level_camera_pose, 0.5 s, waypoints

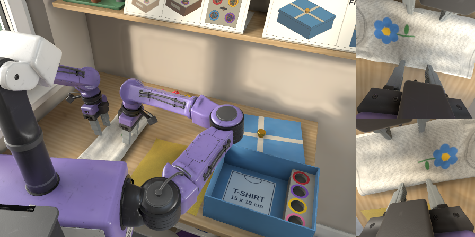R -167 798 858, -13 99 5, 37 0 93, 48. L -279 798 903, 13 99 -5, -37 0 -93, 49. Base. Camera 841, 1 64 77, 100 -1 0
R458700465487599505537500593048 L430699476513599495463500407049 B500500500

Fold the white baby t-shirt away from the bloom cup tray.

R458706465487599505537500593048 L430705476513599495463500407049 B500500499
